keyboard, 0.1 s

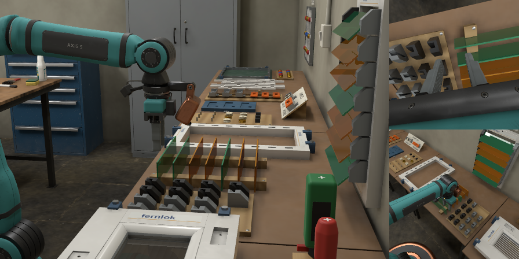R -95 354 1189, 0 100 1, 11 -1 99, 38. Base. Camera 483, 0 26 97, 100 1 0

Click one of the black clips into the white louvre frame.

> a1 f10 s11
